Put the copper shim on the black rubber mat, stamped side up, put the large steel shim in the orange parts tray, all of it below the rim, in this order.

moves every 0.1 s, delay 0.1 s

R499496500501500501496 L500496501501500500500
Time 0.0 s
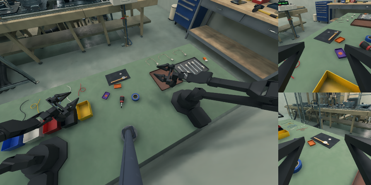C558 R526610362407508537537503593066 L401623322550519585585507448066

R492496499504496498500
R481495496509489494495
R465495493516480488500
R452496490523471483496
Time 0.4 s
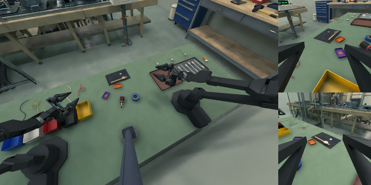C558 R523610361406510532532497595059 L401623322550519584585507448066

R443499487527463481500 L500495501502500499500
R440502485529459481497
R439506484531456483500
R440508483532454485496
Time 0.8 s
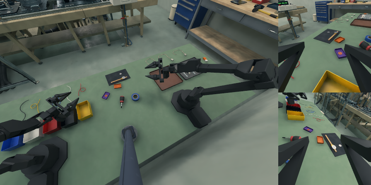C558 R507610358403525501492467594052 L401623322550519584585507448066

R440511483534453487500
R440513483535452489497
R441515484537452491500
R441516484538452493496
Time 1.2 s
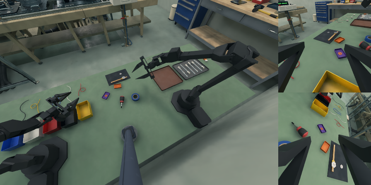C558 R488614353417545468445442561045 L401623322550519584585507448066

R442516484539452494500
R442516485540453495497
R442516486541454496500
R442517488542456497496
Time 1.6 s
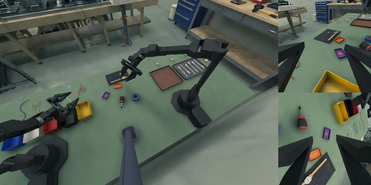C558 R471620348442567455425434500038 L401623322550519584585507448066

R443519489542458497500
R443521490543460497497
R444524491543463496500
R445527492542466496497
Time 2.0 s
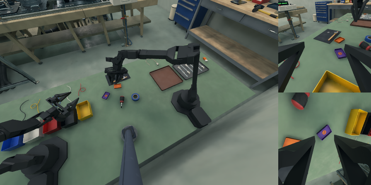C558 R454628345463588469436452440031 L401623322550519584585507448066

R448530493539471496500
R451532494535476497500
R459533495528482497500
R469533496520487497500
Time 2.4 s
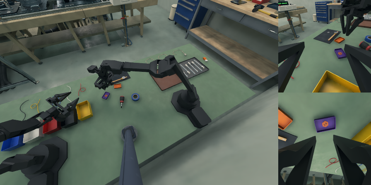C558 R438639344474596497458486410028 L401623322550519584585507448066

R481531497513492497500
R490527498
R495518499
R496507499
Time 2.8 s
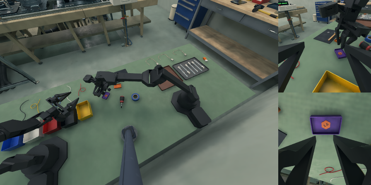C558 R433651343478597508466501406028 L401623322550519584585507448066

hold
hold
R498496499500501501500
R498501499498503501500
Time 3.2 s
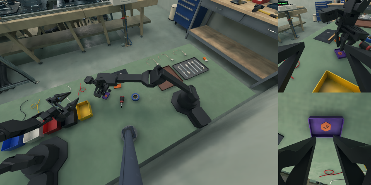C558 R433653343478597509466501406028 L401623322550519584585507448066

R499507498497505501500
R498510499497506502500
R499511500498505502500
R499510501
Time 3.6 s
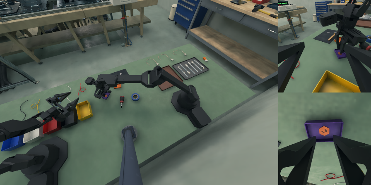C558 R433657342479597508462499407028 L401623322550519584585507448066

R499507501
hold
R498499502
hold
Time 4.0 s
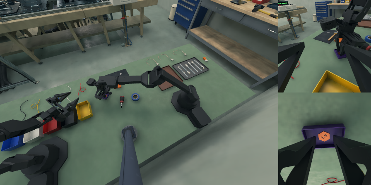C558 R433660342478597507461498408028 L401623322550519584585507448066

hold
R499498502499501501472
hold
hold
hold
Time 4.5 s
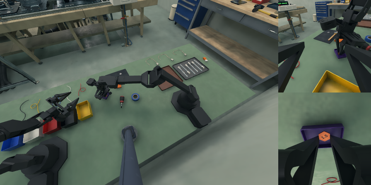C558 R433660342478597507461497408017 L401623322550519584585507448066

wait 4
R496476501500500503500
R494456502500500505500
R498442511500500506500
R504436524
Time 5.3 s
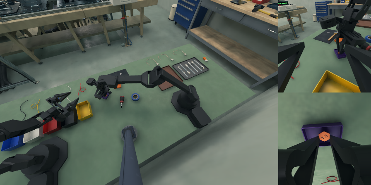C558 R433658342478597507461498408017 L401623322550519584585507448066

R510434546501500508500
R515438565502501509500
R520451578503501509500
R522462584503502509500
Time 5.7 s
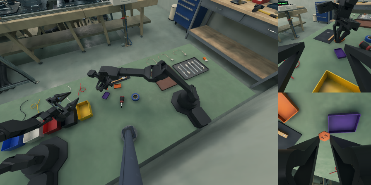C558 R437649355477597507462497408016 L401623322550519584585507448066

R523470583503501509500
R523479578
R521500566502501505500
R517519552501502503500
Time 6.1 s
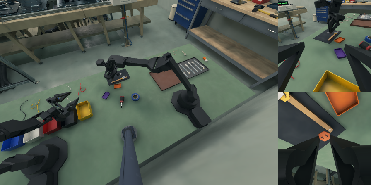C558 R444649379474596508462497408016 L401623322550519584585507448066

R510523533
R504524518500501501500
R501519508
R499510503
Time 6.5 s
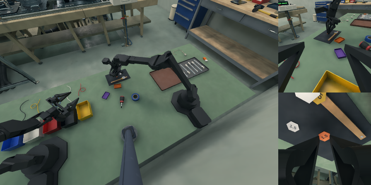C558 R448657389474596509460497408016 L401623322550519584585507448066

R499503502
hold
hold
hold
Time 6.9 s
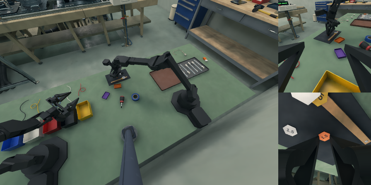C558 R448660390474596509460497408016 L401623322550519584585507448066

R500498501500500501510
R500498501500500501509
hold
hold
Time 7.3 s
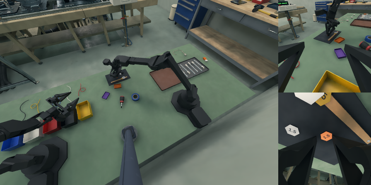C558 R448660390473596509460497408025 L401623322550519584585507448066

R499493498
R495471499501500504500
R495448500502498506516
R506436497503486509500
R520430495504473512500
R537439494505463514500
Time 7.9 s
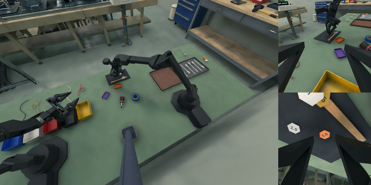C558 R450655389472596506468497405040 L401623322550519584585507448066

R546458494504462514500
R538484496502472510500
R524502497500486506500
R510504499500496503500
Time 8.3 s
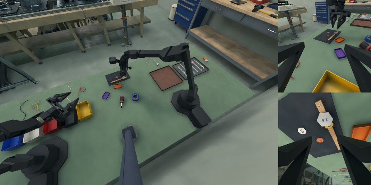C558 R463650387464593494507497400041 L401623322550519584585507448066

hold
R498490502
hold
R497488503
R495493504502499503500
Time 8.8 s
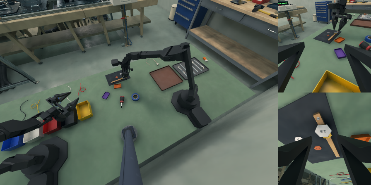C558 R464654386464593493508496400041 L401623322550519584585507448066

R494498505502498503500
R494504504
R496508503500499502500
R497507503
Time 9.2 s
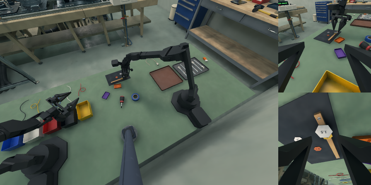C558 R464655386464593493511497401041 L401623322550519584585507448066

R498505503500500501500
hold
hold
hold
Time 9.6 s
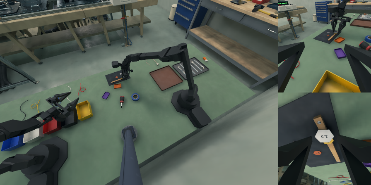C558 R464658386464593492511496401041 L401623322550519584585507448066

hold
R498495503501500502460
R498495503501500502460
R498495502501501501460
R499495502501501501467
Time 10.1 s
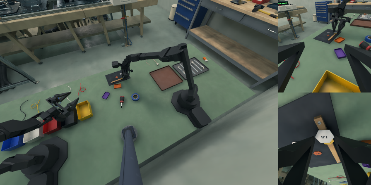C558 R464658386464593492511496401030 L401623322550519584585507448066

hold
hold
hold
hold
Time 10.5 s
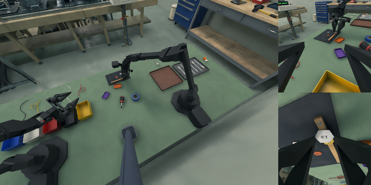C558 R464658386464593492511496401029 L401623322550519584585507448066

hold
R495473505502500504500
R493453506504501506500
R492447504503509506500
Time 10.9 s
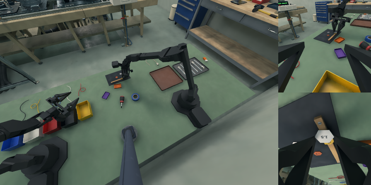C558 R464658386464593492511496401029 L401623322550519584585507448066

R492446500503519506500
R490452491503529505500
R488458484502536505500
R485460480502540505500
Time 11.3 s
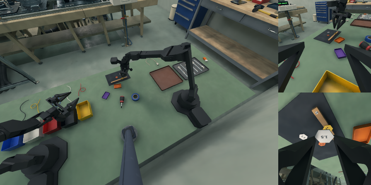C558 R463650386464593500488496401029 L401623322550519584585507448066

R483461478502541504500
R483474477502542502500
R484486476501542500500
R484491476501542499500
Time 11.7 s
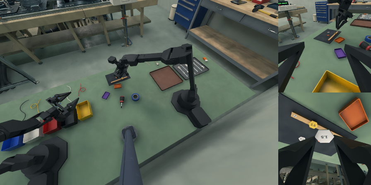C558 R459647379469594516443495418029 L401623322550519584585507448066

R485497475500542498500
R486497475501541498500
R487495475501540499500
R488496479501536499500
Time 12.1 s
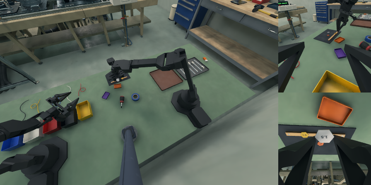C558 R456647371482595527411497454029 L401623322550519584585507448066

R490498483501531499500
R494505489501520499500
R498510494
R499508498
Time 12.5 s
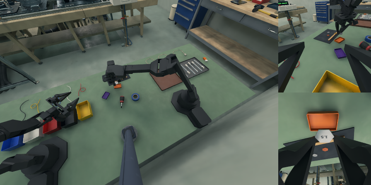C558 R454649366494595531401499485029 L401623322550519584585507448066

R499503499
hold
hold
R499505501501500501500
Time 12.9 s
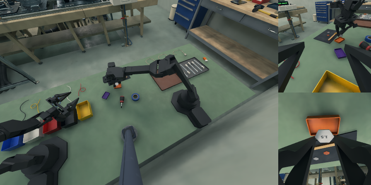C558 R454652366495595532401500487029 L401623322550519584585507448066

R499512501502501502500
R499518502
R499518502
R498514501
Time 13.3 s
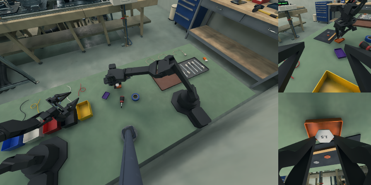C558 R454656366495594533401499488029 L401623322550518584585507448066

R498508501
R498503501
hold
hold
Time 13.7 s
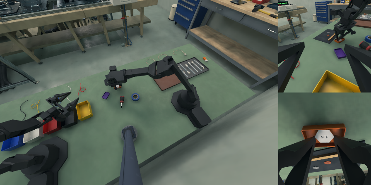C558 R454660366495594533401499488029 L401623322550518584585507448066

R498498500500500501510
R499498500500500501507
hold
hold
R498494500
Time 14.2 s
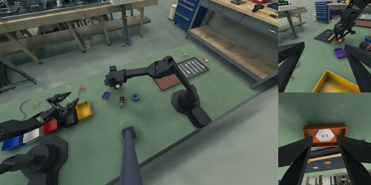C558 R454660367495594533401499488039 L401623322550518584585507448066

R495473500501500504500
R494451499501500506503
R502437496
R511426493501499507518
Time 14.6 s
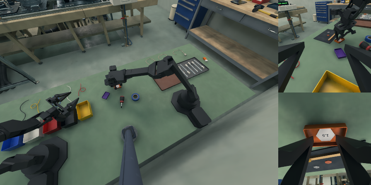C558 R455658366496594533401500488041 L401623322550518584585507448066

R528420489501500506500
R545423485501500505515
R558427482501500504500
R565432480
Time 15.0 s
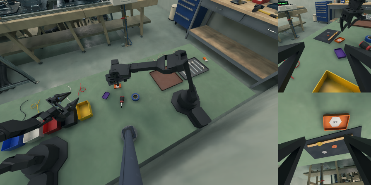C558 R464642363495594533401499488066 L401623322550518584585507448066

R567440481501500504500
R564449483
R555458486501500503500
R544467488
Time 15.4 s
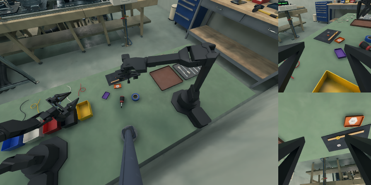C558 R484628358494594533401498488066 L401623322550518584585507448066

R528475492
R516481495
hold
hold
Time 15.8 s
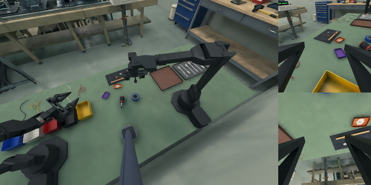C558 R492624356495594533401499488066 L401623322550518584585507448066

hold
hold
hold
hold
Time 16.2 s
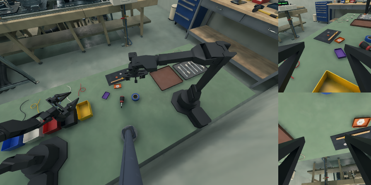C558 R493624355495594533401499488066 L401623322550518584585507448066

hold
hold
hold
hold
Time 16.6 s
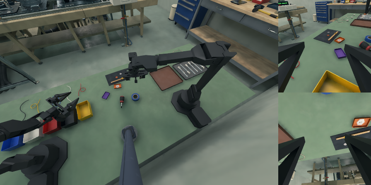C558 R493624355495594533401499488066 L401623322550518584585507448066

done
